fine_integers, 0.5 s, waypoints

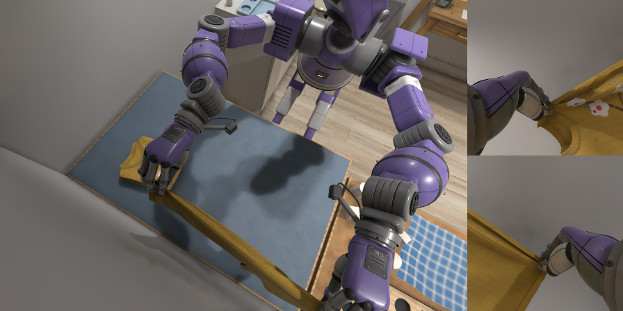R 813 -195 348, 73 0 -68, 68 -1 73, 0, tips 16 36 124, 22 50 126, 4 48 126, -12 47 122. L 843 181 357, 71 0 -71, -71 0 -71, 0, tips 15 -36 125, 21 -51 126, 4 -50 127, -12 -47 122. Base. Camera 844 -18 785, -37 -17 -92, -49 87 3
81275,-19540,34791,17437,17340,7573,0,1567,3643,12428,2190,5001,12560,442,4802,12598,-1241,4719,12203,84257,18124,35673,-17599,17558,-7250,0,1545,-3594,12458,2121,-5142,12593,441,-5017,12677,-1233,-4667,12190,0,0,0

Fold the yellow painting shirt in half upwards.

80498,-19667,31449,17800,17692,7179,0,2217,8096,9734,1695,2097,10922,529,3365,11692,-1239,4790,12199,81779,18108,31584,-17624,17554,-7190,38,2203,-8093,9775,1810,-2350,11059,519,-3384,11679,-1233,-4661,12191,3,-3,1
